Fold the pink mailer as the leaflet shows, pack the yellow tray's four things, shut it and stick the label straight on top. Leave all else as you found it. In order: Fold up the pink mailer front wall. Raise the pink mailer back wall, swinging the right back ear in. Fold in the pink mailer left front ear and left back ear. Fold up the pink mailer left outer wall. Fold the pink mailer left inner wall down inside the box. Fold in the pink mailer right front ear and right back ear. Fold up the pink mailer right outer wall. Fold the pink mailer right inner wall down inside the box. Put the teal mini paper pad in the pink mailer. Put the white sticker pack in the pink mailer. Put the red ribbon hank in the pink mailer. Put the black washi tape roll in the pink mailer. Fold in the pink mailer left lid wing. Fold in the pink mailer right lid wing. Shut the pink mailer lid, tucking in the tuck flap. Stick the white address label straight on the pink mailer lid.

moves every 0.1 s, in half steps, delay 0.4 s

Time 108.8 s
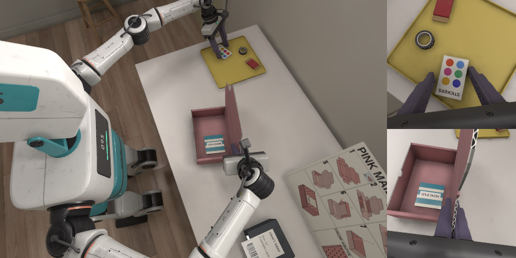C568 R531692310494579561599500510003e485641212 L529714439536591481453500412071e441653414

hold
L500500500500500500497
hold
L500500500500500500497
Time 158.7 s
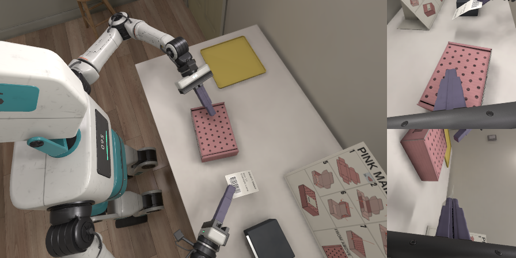C568 R523682278547517587523403507000e437717196 L516685340545564438420500441000e426658424

R457508614498506499500e506534592
R458508612500506500500e498532604
R462506603500504500500e492526603
R476502564e494514563
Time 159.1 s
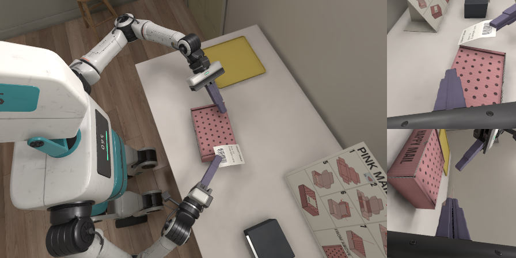C568 R514684300549517585524403506000e438722205 L522684341546564438420500440000e429657422

Re498504519
hold
R501502498500500500500
hold
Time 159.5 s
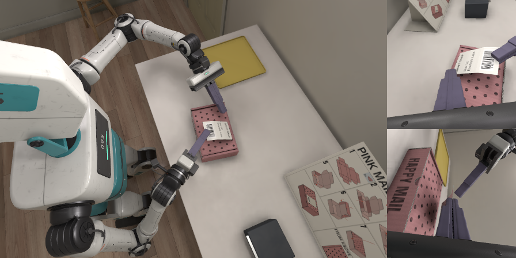C568 R505685324552517584524403505000e438729227 L522685341546564439420500440000e429657422

hold
hold
hold
hold
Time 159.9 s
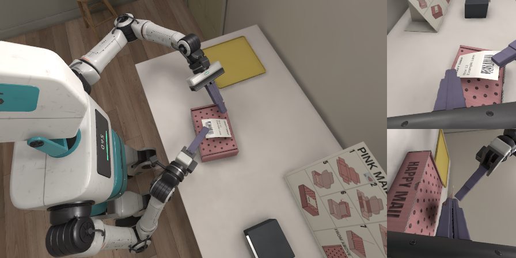C568 R505685324553517583524403505000e438730230 L522685341546564439420500440000e429657422

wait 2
R495516496 L508508477
R492534494500502500500 L516514454
R492540494 L518518444
R493536495 L518520449500500500500
R495524496 L513538460
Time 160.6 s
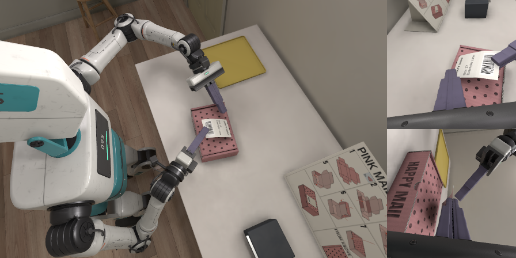C568 R505686324553517583523403505000e436730229 L523685339546564439420500440000e431658421

L509552474
L505550489
R502500501500500500516 L501538498
L500522500
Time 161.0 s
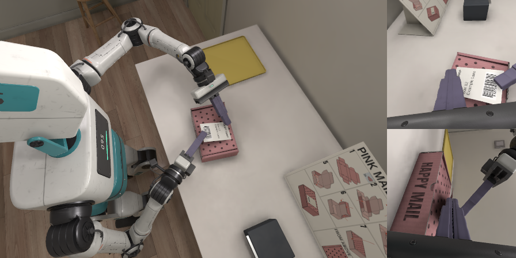C568 R503694323553517583524403504000e429731225 L526691328545565439420500440000e438659416

L497514501
R500500500
hold
hold
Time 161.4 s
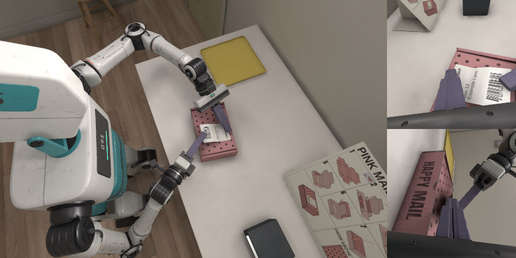C568 R503694323554517583524403505004e429731225 L527698327546563438420500440000e438663416

hold
R481500489
R467498475
R495500441
R531504420498500504500
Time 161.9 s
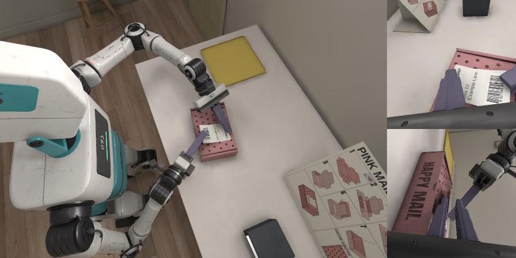C568 R503694323553517583524403504016e429731225 L527698327547563438420501440000e438663416

R540514448497500516500
R532522492495500526500 L497514503
R518516508496500520500 L485512500
R507510505 L469510495
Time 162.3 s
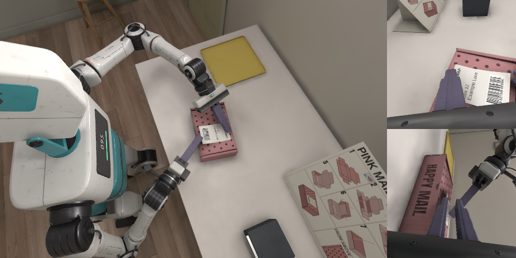C568 R501694314554517583524403505016e427729212 L527698327547563438420501440000e438663416

R504508502498500504500 L463510495
L463508495
L463508495
L463508495
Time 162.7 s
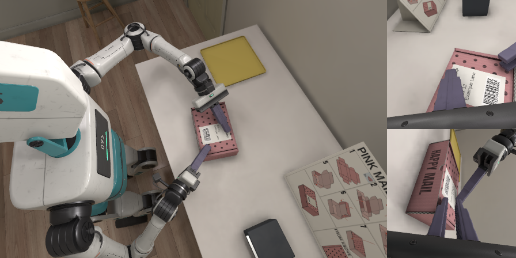C568 R506696310550526582536407507016e433727212 L525698326546563438420500440000e436663417

L462508492
L462508492e484492511
L463506495e484490511
L463506495
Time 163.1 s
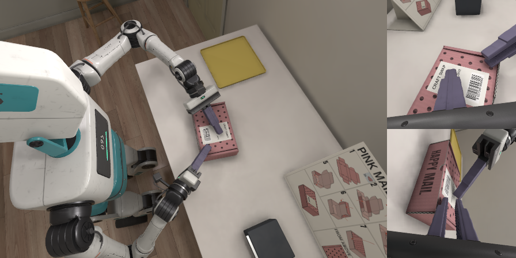C568 R506696310550526582537407507016e434727212 L518698325546564438420500440000e433662419

L464506493
L466506494
L477504497
hold
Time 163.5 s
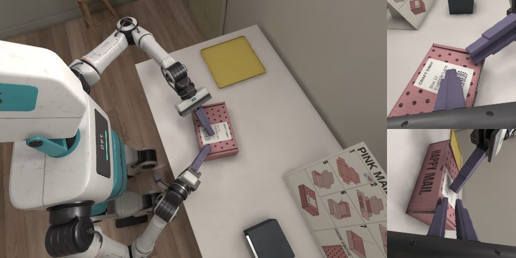C568 R506696310550526582537407507016e434727212 L510698323546564438420501440000e430661422

hold
hold
R504470500 L500470511501500503540
R507432494498500499540 L499438523501500503540
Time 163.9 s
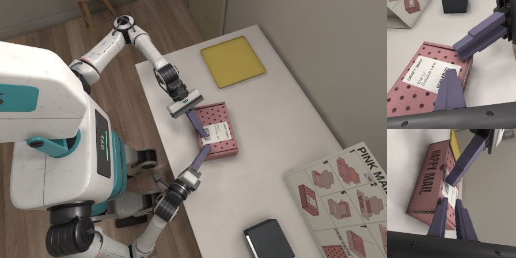C568 R506696310550526582537407507016e434727213 L503698322546564438420500440000e427661423

R512412483500500500540e574472515 L493434545500500500540
R518418473500500500540e573464508 L488450562500500500540
R524420471500500500540e572458499 L488460573500500500540
R524426469e565456496 L487462575500502500526
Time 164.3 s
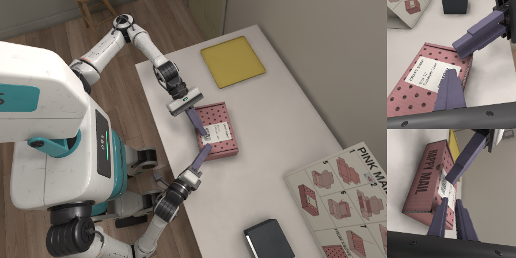C568 R507689310550527582537407508016e441725214 L503692324545565439420500440003e426658424

R515454480 L485462574
R505486493 L486466568500500500500
R500500500 L492480542
hold
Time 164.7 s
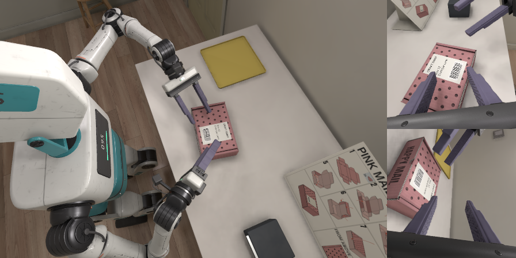C568 R512671303550527582538408508060e457717214 L500682340545564438420500441070e414656429

L500502500
hold
hold
hold
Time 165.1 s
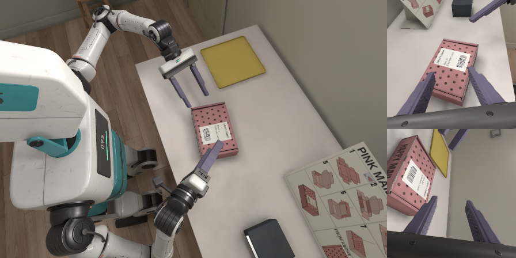C568 R512669302550527582537408508060e458715214 L498677349545564438420500441070e408655431

hold
hold
hold
hold
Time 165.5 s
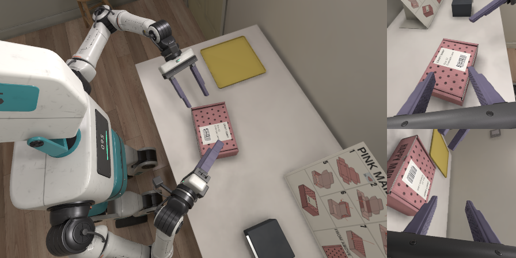C568 R512669302550527582537408508060e458715214 L498677349545564438420500441070e408655431

hold
hold
hold
hold
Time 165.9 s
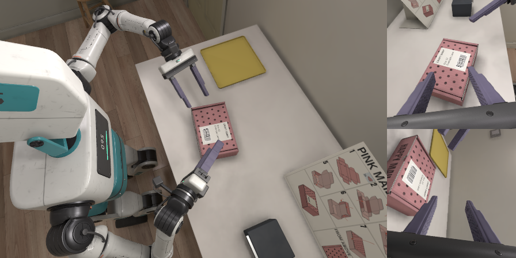C568 R512669302550527582537408508060e458715214 L498677349545564438420500441070e408655431

done
